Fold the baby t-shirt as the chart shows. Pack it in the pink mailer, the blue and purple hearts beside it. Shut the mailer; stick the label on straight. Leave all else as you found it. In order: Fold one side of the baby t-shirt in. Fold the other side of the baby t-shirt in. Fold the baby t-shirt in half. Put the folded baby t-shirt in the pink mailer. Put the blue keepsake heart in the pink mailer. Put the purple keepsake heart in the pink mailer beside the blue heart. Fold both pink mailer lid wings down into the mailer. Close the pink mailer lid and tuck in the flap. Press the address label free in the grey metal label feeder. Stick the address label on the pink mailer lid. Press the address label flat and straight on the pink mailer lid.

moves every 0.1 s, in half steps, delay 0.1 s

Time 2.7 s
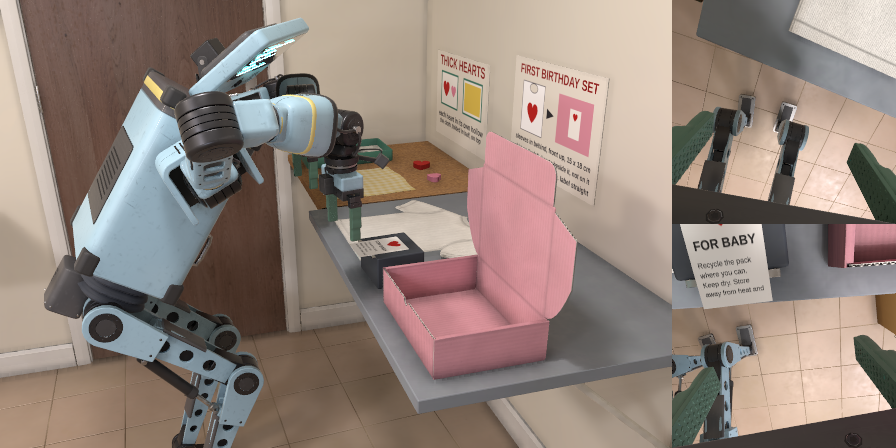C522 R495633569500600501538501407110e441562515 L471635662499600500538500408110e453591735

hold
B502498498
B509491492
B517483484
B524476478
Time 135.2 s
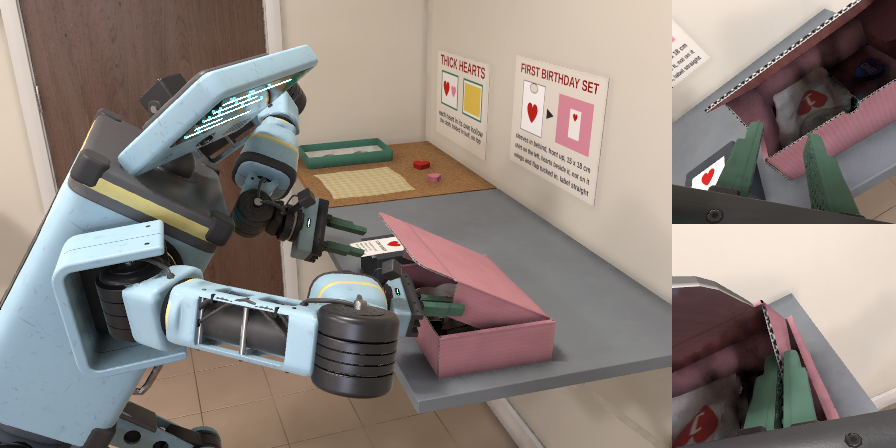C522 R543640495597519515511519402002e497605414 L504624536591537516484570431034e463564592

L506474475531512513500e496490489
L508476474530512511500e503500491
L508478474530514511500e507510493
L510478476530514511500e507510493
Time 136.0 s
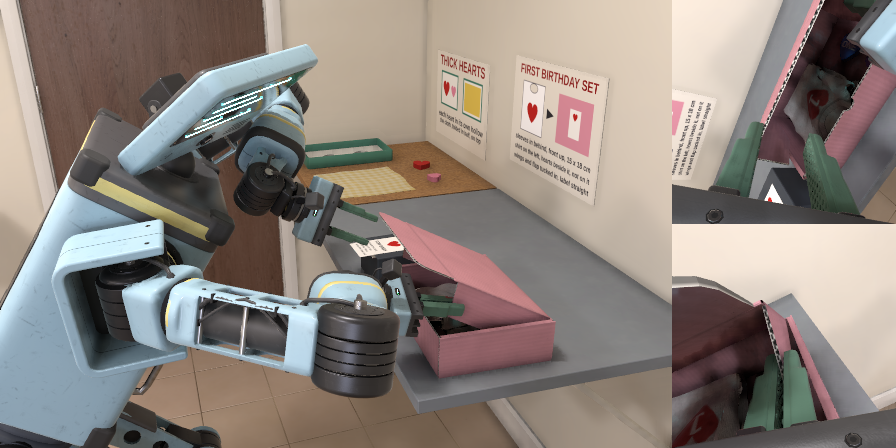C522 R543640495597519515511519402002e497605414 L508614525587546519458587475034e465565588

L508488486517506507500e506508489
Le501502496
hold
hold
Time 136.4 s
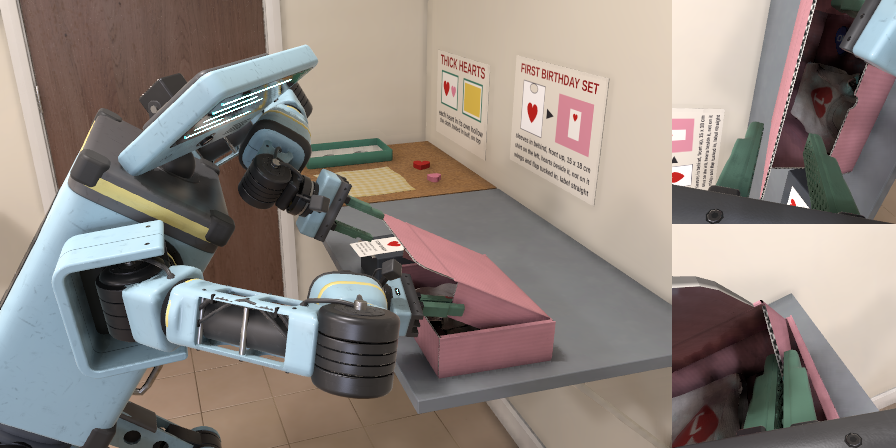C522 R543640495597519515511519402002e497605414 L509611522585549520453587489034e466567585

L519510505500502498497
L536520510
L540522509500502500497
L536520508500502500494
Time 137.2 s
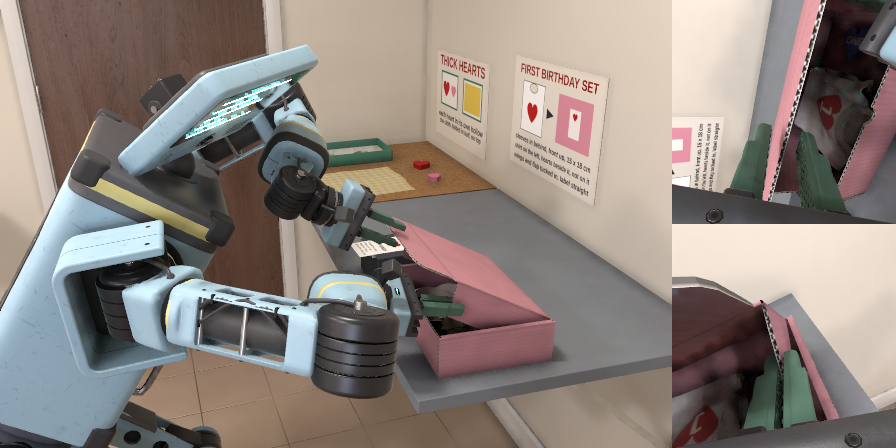C522 R543640495597519515511519402002e497605414 L520617525586547519454588490022e468572588

L504504501
hold
L500500500
L500500500500500500492
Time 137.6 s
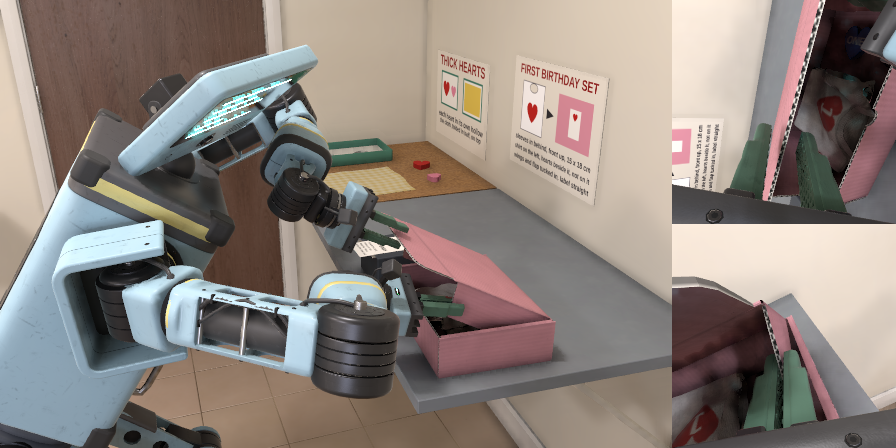C522 R543640495597519515511519402002e497605414 L521618525586547519454588490022e468573588

hold
hold
hold
L500500500500500500494
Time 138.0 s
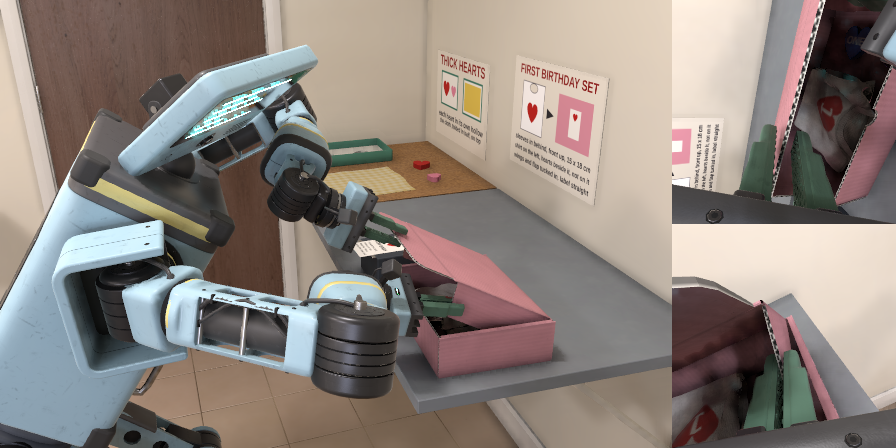C522 R543640495597519515511519402002e497605414 L521618525586547519454588490014e468573588

hold
hold
hold
R502500498500500500512
R502500498500500500528
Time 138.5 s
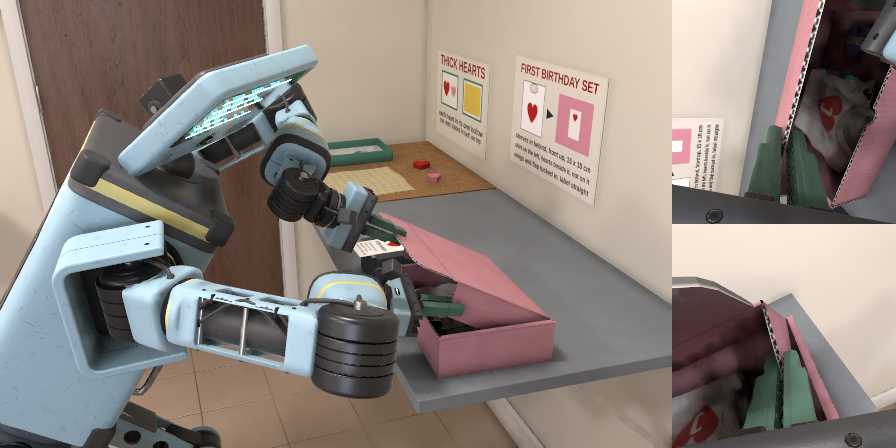C522 R543640495597519515511519402003e497605414 L521618525586547519454588490007e468573588

hold
R500498500
hold
R498500498
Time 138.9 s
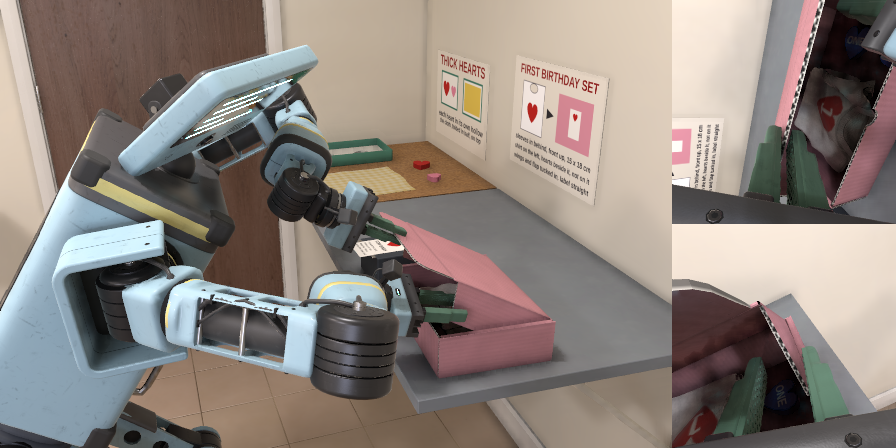C522 R543640495597519515511519402030e497605414 L521618525586547519454588490007e468573588

R483500497
R468498491
R460496489
R460496489498500500496e497498494
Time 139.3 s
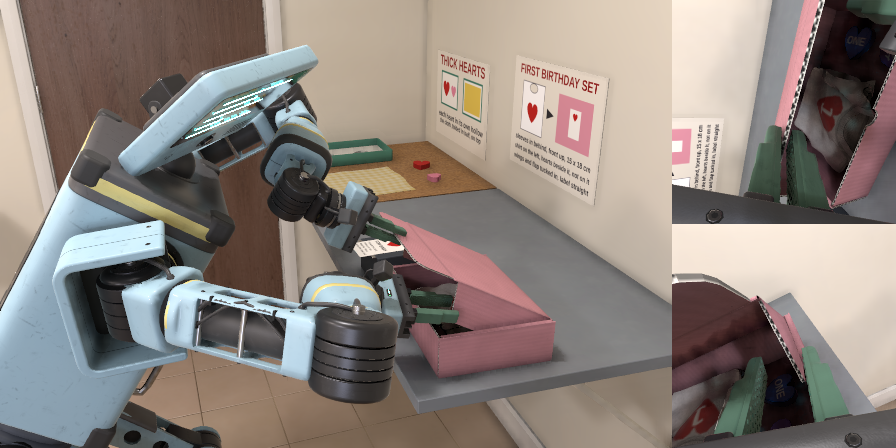C522 R538640494597519515511519402030e496606413 L521618525586547519454588490007e468573588

R476496478494496503500e483490474
R494496465489490504496e465484447 L500500500
R506494442484486503500e439482417
R510490429484486503497e421484406
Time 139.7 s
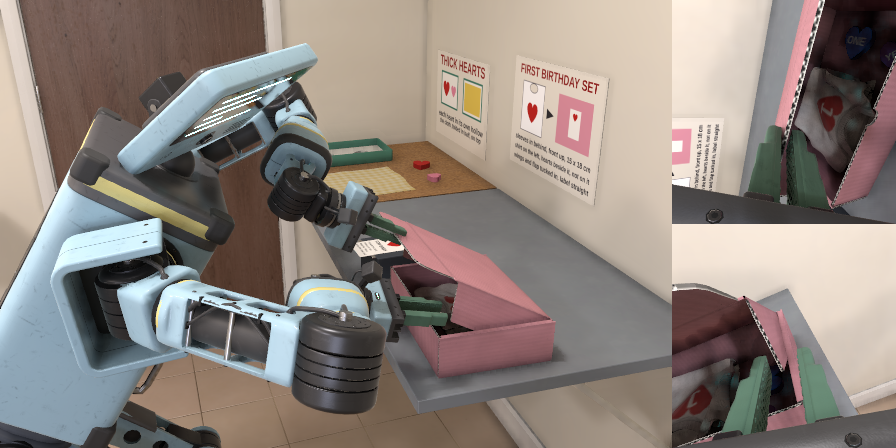C522 R534639488596522519516513402023e492604406 L521618525586547519454588490007e468572588

R513490431487486504500
R512488441485486505496
R513486455481484505500
R513484467477480508496
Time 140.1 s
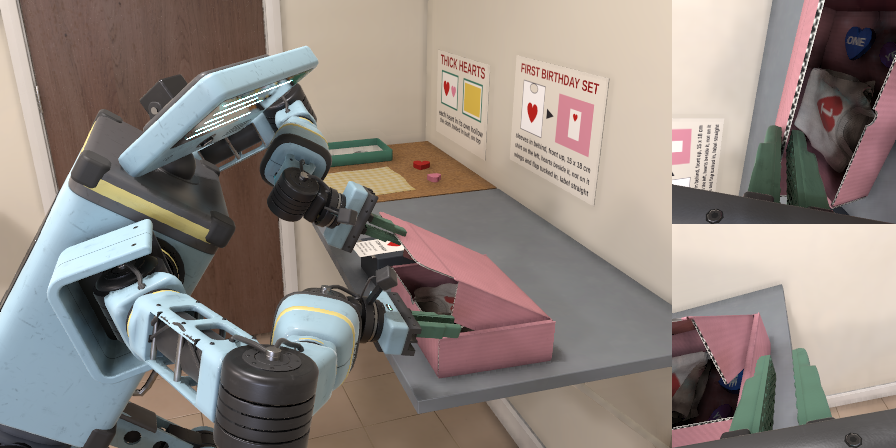C522 R537636473593527526527501404016e474602387 L521618525586547519454588490007e468573588

R518480477475478508500
R523476480475478506497
R528474483475478506500
R530474487475478508500
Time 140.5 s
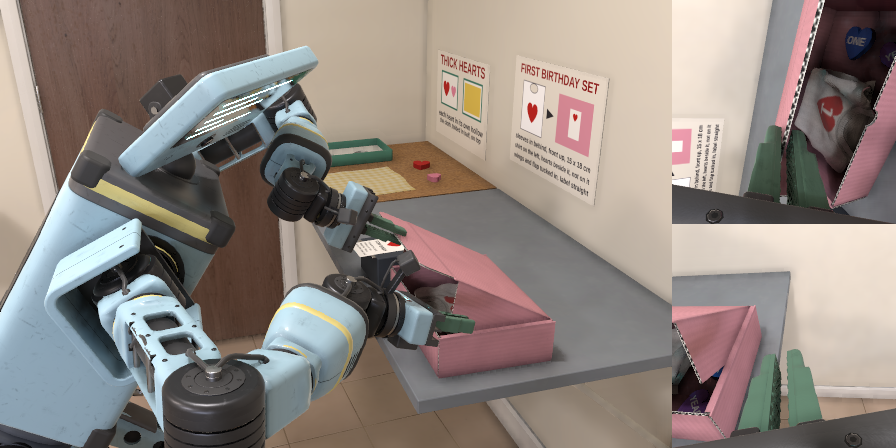C522 R541631468586537535542486411008e462602379 L521618525586547519454588490007e468573588

R533474490475478508500e500494500 Le500498500
R532476495477476506492
R530482499477476506500
R531482505475478506500
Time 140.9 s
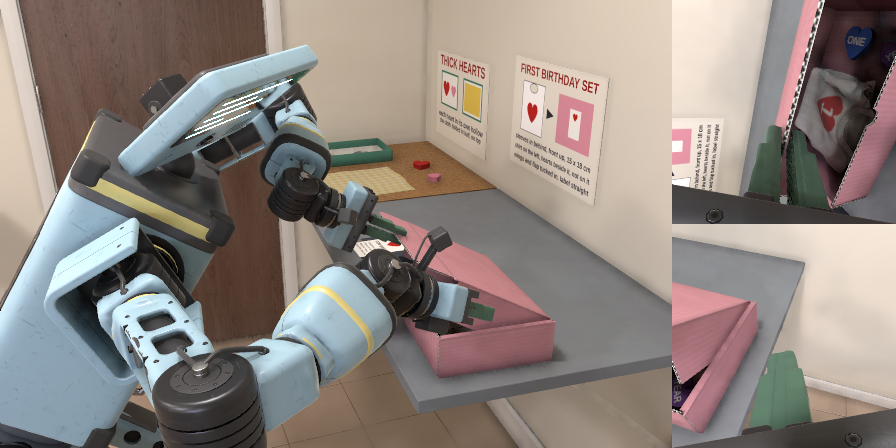C522 R548625466577548542558473423000e462600379 L521618525586547519454588490007e468573588

R532486511473478507500e534482521
R531488515473476507500
R534492523475476508500
R537488528475476506500
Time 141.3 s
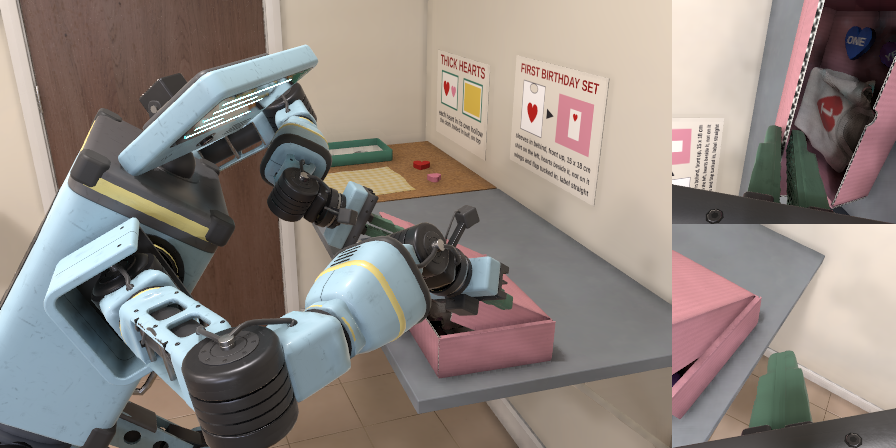C522 R556622469568559544571463441000e469596384 L521618525586547519454588490007e468573588

R538490534475474506500
R539490538475476506500
R539494540475476506500
R538494542472476505500
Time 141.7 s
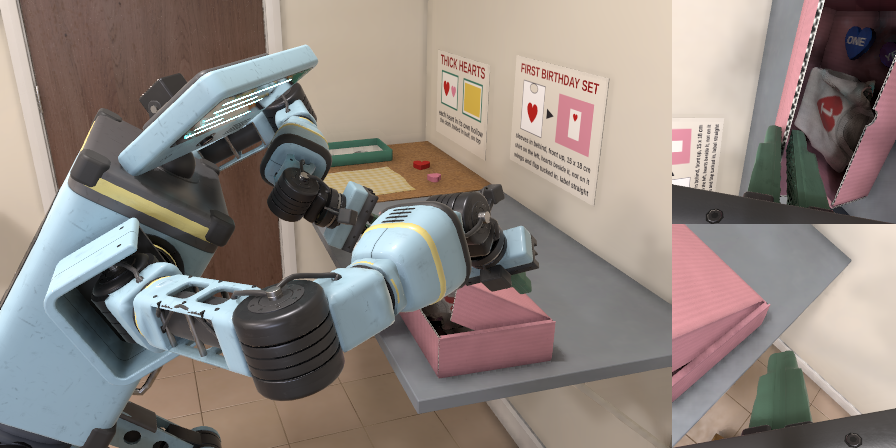C522 R565620476556571542582457463000e480589395 L521618525586547519454588490007e468573588

R536496545472476505500
R535500549475478506500e546472579
R534506559477478506500
R531510572476478504500
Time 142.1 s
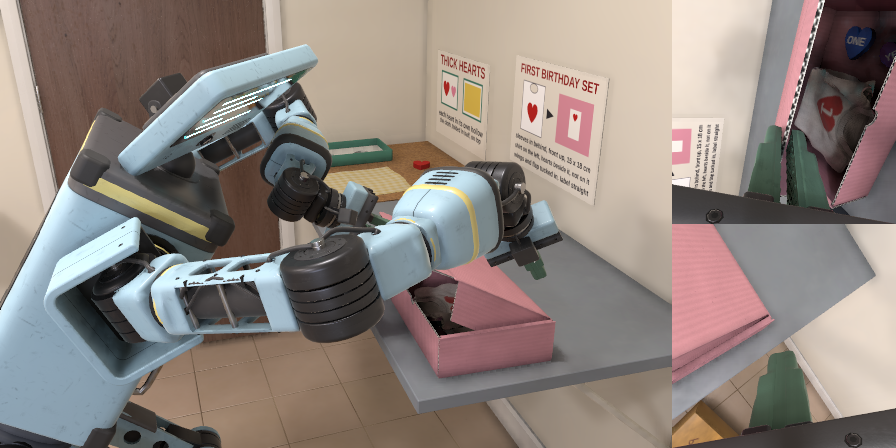C522 R573620487546581536589456487000e491583411 L521618525586547519454588490007e468573588

R527522585474478504500
R524528593475478506500
R517530586477478506500e526504619
R509532576478480504500e517504609
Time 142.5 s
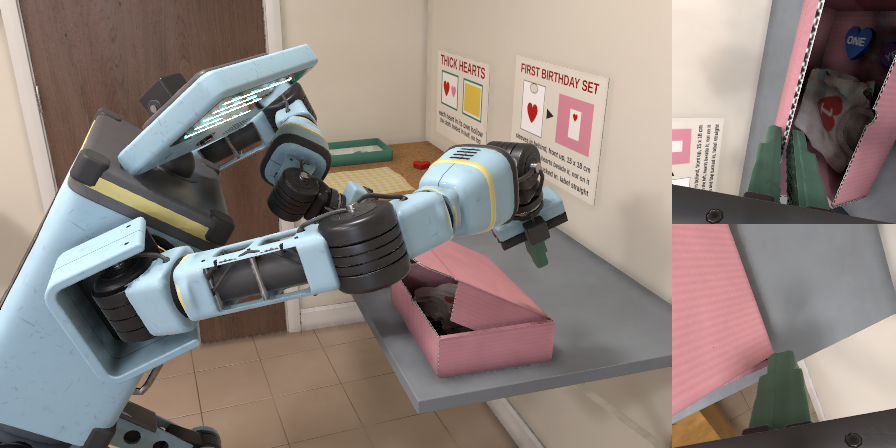C522 R579625506536589528591460511000e501582435 L521618525586547519454588490007e468573588

R502532559486488502500
R498534545
R498538535
R499540531
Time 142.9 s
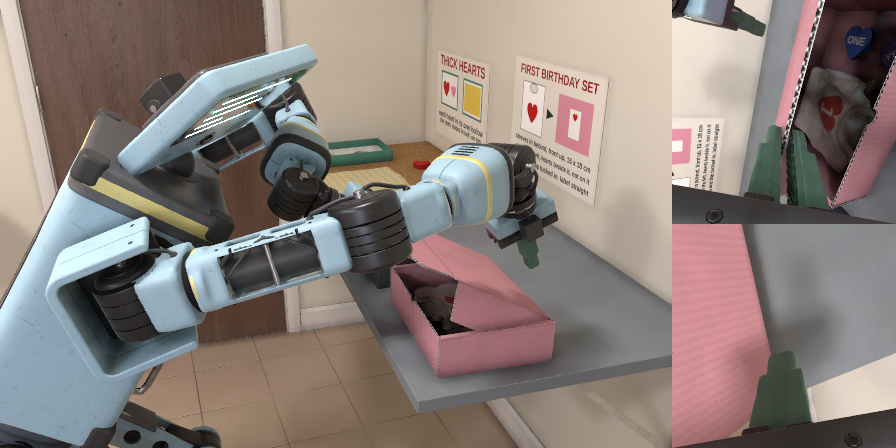C522 R579633518532592522590463522000e504585453 L521618525586547519454588490007e468572588

R498546527
R499542518
R497526509
R498508502
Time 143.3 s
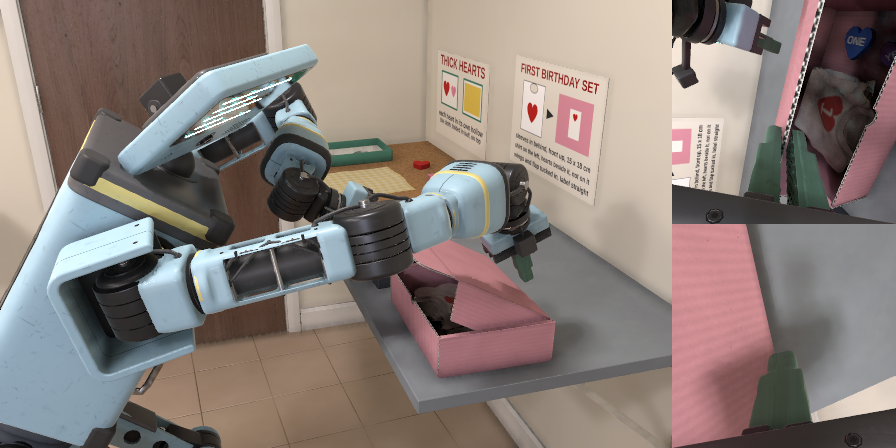C522 R579642523532592522590463521000e505590457 L521618525586547519454588490007e468573588

hold
hold
R500508500
R500514500
R500516500
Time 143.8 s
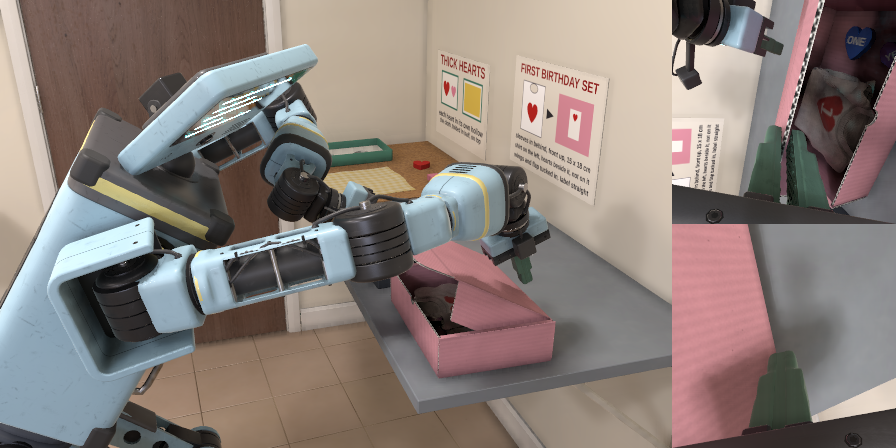C522 R578643523533592523590463521000e505591457 L521618525586547519454588490007e468573588

R502512500
R502510500
R500508500
R500508500
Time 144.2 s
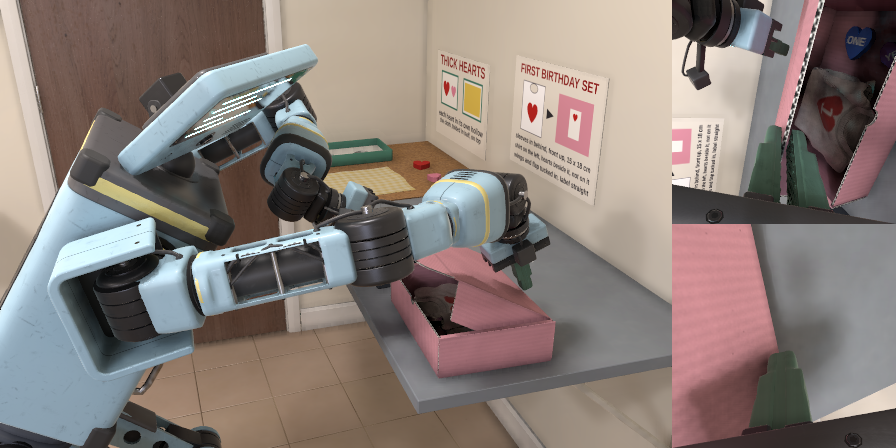C522 R579646523532592523590463521000e505592457 L521618525586547519454588490007e468573588

R500506500
hold
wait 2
R500502500
R500504500
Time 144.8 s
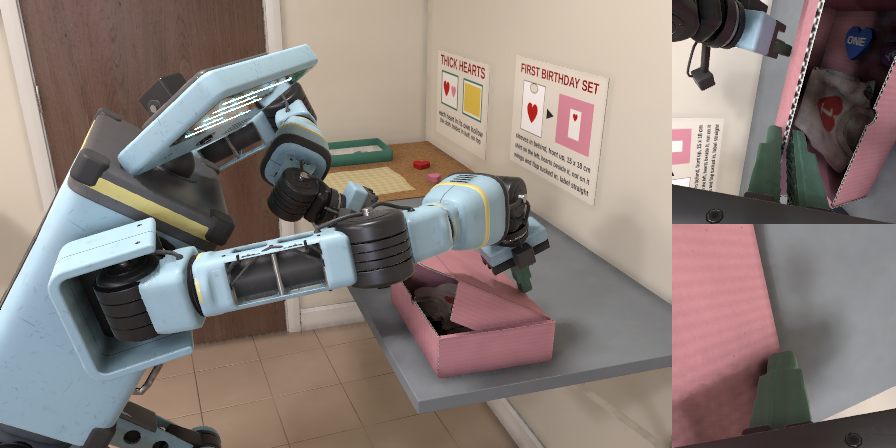C522 R578647523533592523590463521000e505593457 L521618525586547519454588490007e468573588

R500504500
R500506500
hold
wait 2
Le510526509
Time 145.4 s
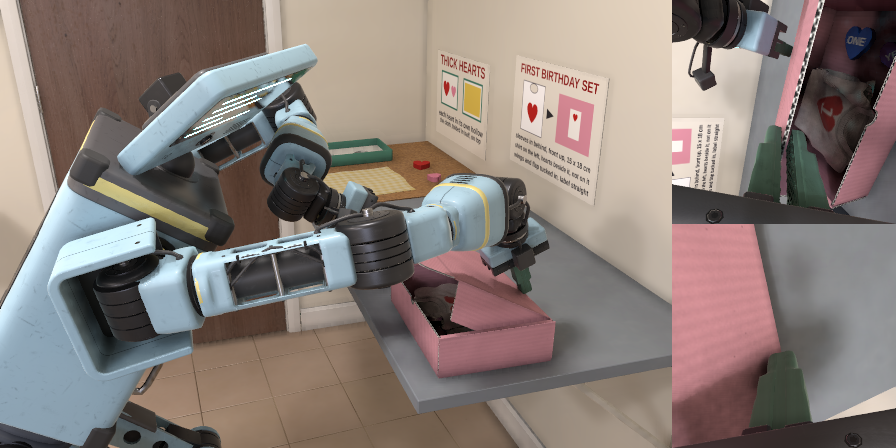C522 R578648523533592523590463521000e505593456 L521618525586547519454588490007e468573588

Le519554515
Re498494502 L502500500e521564515
Le520568509
Le517570507
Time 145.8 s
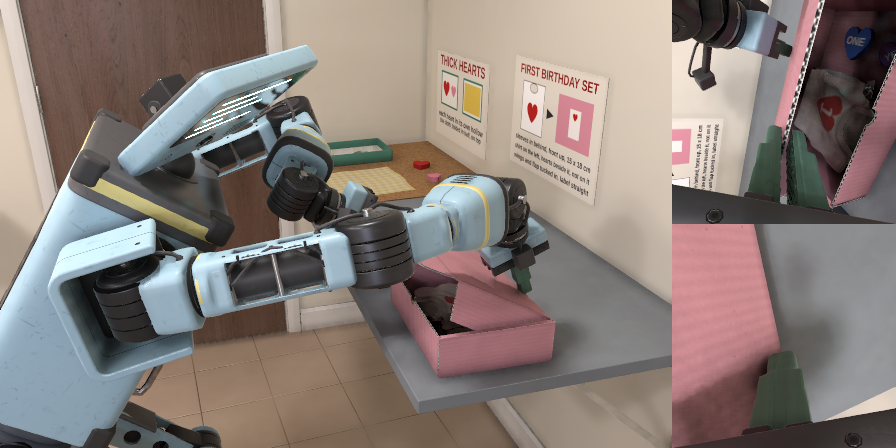C522 R578648523533592523590463521000e505592457 L521618525586547519454588491007e471582590

Re502504500 Le515568504
L500500500e512570498
Le509570494
Le507566491
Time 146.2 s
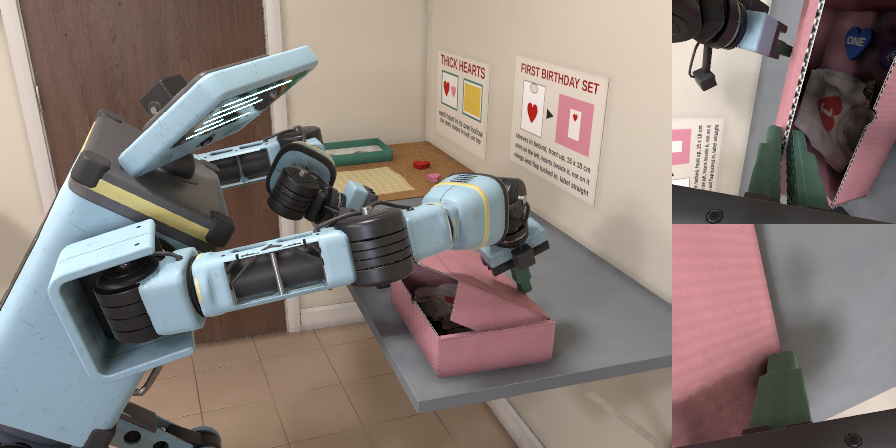C522 R578648523533592523590463521000e505592457 L521618525586548519453588491007e475597591

L500502498499500494500
L500504498501500484500
L498506500506500475500
L496508501507500470500
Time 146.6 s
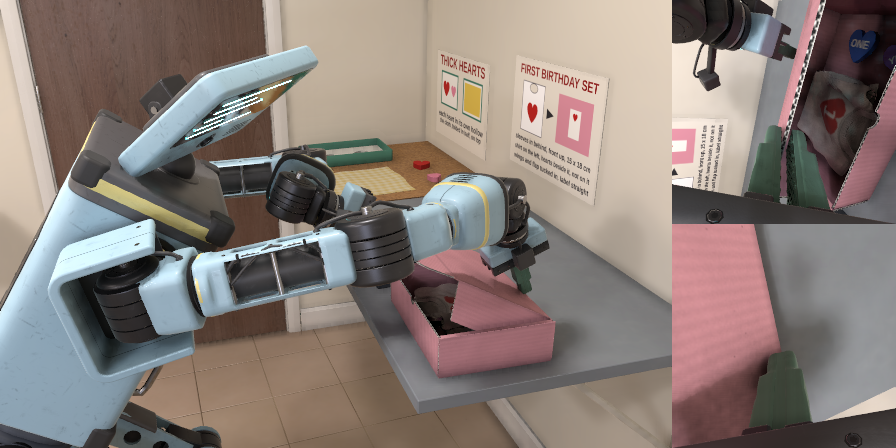C522 R578648523533592523590463521000e505592457 L521618525589542519459591491007e475606590

L498508498507500468500
L498508498507500468500
L498508498507502470500
L498508498505502471500
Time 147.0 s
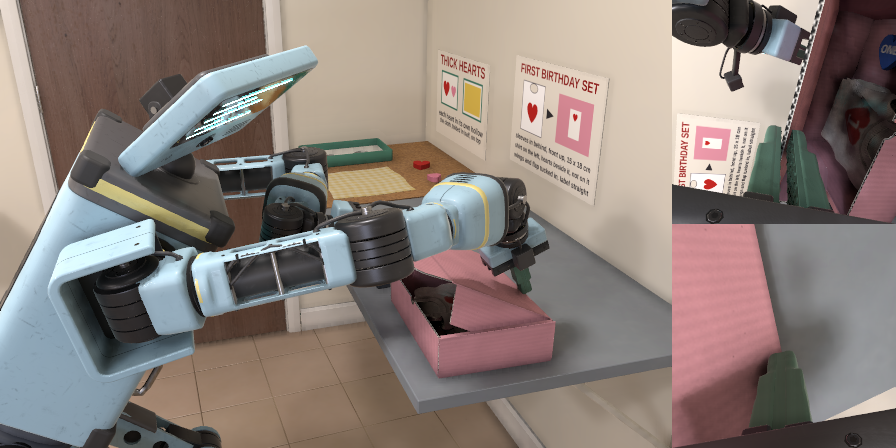C522 R578648523533592523590463521000e505592457 L520620525596520521481598496007e476606589

L500510500505500471500
L500510500506500475500
L502510500504500477500e499528494
L502510500504500477500e494566503
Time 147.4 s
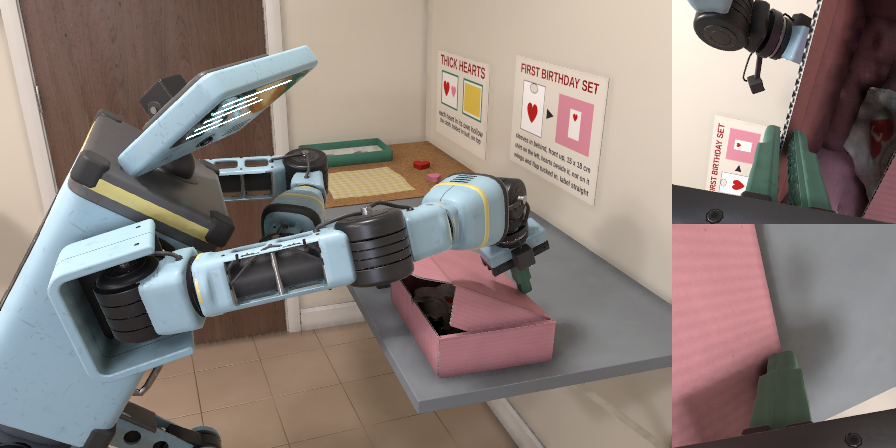C522 R578648523533592523590463521000e505592457 L520621525598498520502600501009e476608588

L502512502506500477500e493566505
L504512501504500477500e494548503
L506510501504498477500e494540501
L506510501504498477500e492542503
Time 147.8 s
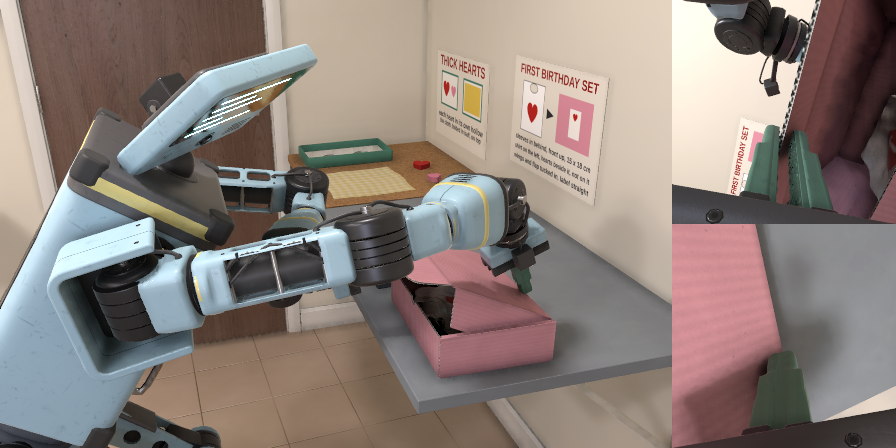C522 R579648523533592523590462521000e505592457 L519623524596480520519598504010e475619588

L507510503505500479500e490540504
L509510503505500479500e490536504
L509510503506498477500e490536502
L509510503506498477500e488538502
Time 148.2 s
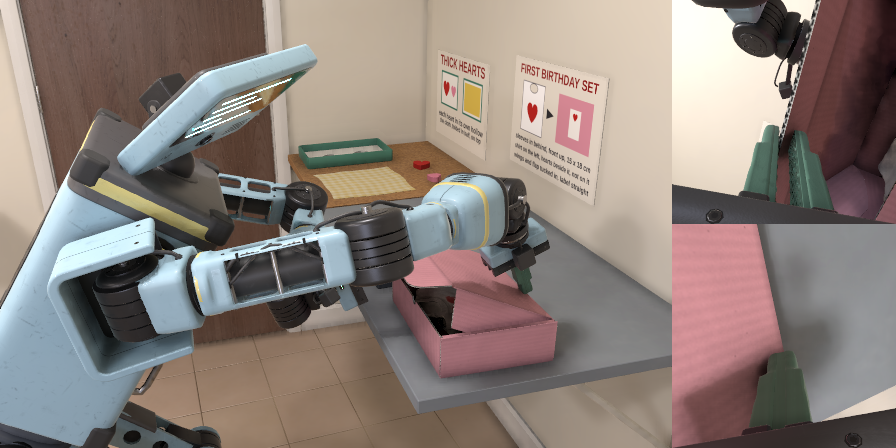C522 R579648523533592523590462521000e505592457 L519625524591464519535593507010e473628588

L509510503503500481497e490530502
Le496514501
L509502503502498498500
hold
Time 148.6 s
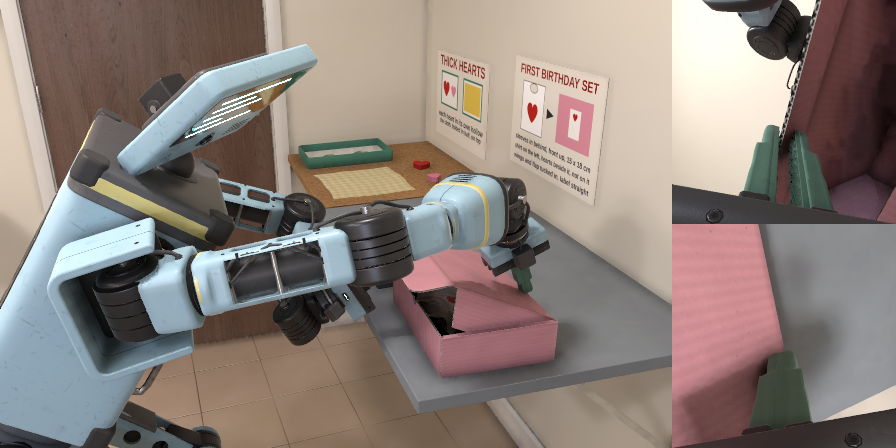C522 R579648523533592523590462521000e505592457 L520627524586452518547588509010e471634588

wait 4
R498508500
hold
R498510500
hold
L506500501500500500500
hold
hold
L513508504500500502503e494510503
